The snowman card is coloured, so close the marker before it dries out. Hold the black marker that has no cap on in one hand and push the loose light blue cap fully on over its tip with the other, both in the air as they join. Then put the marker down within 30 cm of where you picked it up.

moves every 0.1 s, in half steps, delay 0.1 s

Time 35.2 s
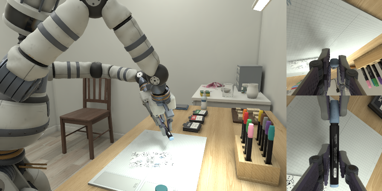C512 R520567427516590542595475517016e469466385 L516566448531570436595475519015e437518513

R493494524
R493494524503498500500
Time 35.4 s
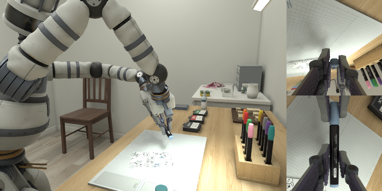C512 R520567428517590540595475517016e469465387 L516566450531570436595475519015e437518514

R493496521
hold
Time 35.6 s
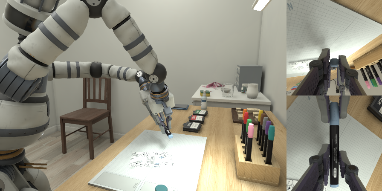C512 R520567429517590540595474517016e468465388 L516566450531570436595475519015e437517514

hold
hold
R497500503
